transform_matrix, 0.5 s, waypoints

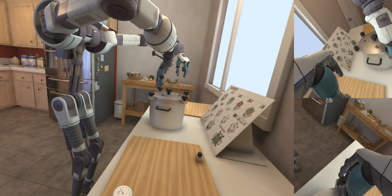R 554 52 1072, 3 -19 -98, -26 95 -19, 23, tips 23 37 153, 34 78 154, 9 82 154. L 690 252 1151, -1 0 -100, -62 78 0, 37, tips 21 -19 154, 21 -97 155, 9 -55 93. Base. Camera 646 -895 1213, -18 96 -24, 98 20 8
right matrix: -0.965 -0.261 0.027 0.554 -0.261 0.947 -0.187 0.052 0.023 -0.187 -0.982 1.072; gripper: 0.023; thumb: 0.023 0.037 0.153; index: 0.034 0.078 0.154; middle: 0.009 0.082 0.154
left matrix: -0.783 -0.622 -0.005 0.690 -0.622 0.783 -0.004 0.252 0.006 0.000 -1.000 1.151; gripper: 0.037; thumb: 0.021 -0.019 0.154; index: 0.021 -0.097 0.155; middle: 0.009 -0.055 0.093
base: 0.000 0.000 0.000

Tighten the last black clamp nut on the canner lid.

right matrix: -0.908 0.410 -0.087 0.558 0.419 0.894 -0.161 0.052 0.011 -0.183 -0.983 1.071; gripper: 0.008; thumb: 0.022 0.053 0.149; index: 0.032 0.071 0.152; middle: 0.009 0.074 0.151
left matrix: -0.783 -0.623 -0.007 0.691 -0.623 0.783 -0.004 0.253 0.008 0.001 -1.000 1.150; gripper: 0.036; index: 0.021 -0.096 0.155; middle: 0.009 -0.054 0.093
